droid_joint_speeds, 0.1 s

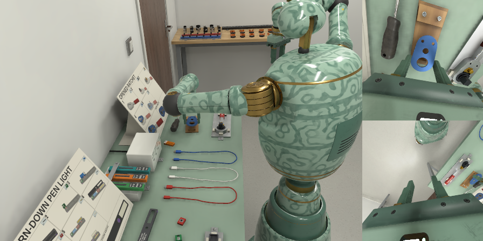R joints 145 49 -107 131 -86 104 -137, 310 -182 320, 0 0 -100, 0 100 0, 46. L joints 84 35 -91 89 110 -98 -135, 516 181 51, 0 -1 -100, -63 -77 1, 57. Torso joints 344. Base. Camera -564 984 875, 71 -48 -52, -60 -80 -8

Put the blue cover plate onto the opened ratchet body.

[0.00, 0.00, 0.00, -0.01, 0.00, 0.00, 0.00, 0.58, 0.15, 0.03, -0.11, 0.66, 0.11, -0.14, 0.58, 0.58, 0.000, 0.000, 0.000, 0.00]
